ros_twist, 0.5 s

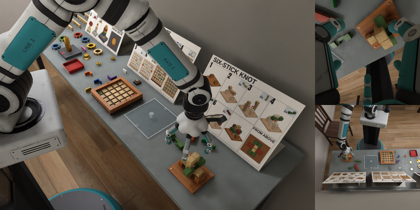R 552 -170 149, 2 6 -100, -98 -22 -3, 127, tips 0 -73 147, 67 -22 146, 41 57 147, -41 57 147, -67 -22 147. Base. Camera 210 -630 862, 31 66 -69, 91 -42 0

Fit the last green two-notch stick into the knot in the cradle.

twist: {linear: {x: 0.008, y: 0.075, z: 0.011}, angular: {x: 0.18, y: -0.07, z: 0.63}}
gripper: {position: 0.090}
thumb: {thumb_x: 0.000, thumb_y: 0.025, thumb_z: 0.000}
index: {index_x: -0.033, index_y: 0.010, index_z: 0.000}
middle: {middle_x: -0.021, middle_y: -0.029, middle_z: 0.000}
ring: {ring_x: 0.021, ring_y: -0.029, ring_z: 0.000}
little: {little_x: 0.034, little_y: 0.011, little_z: 0.000}
cmd_vel: {linear: {x: 0.000, y: 0.000}, angular: {z: 0.000}}
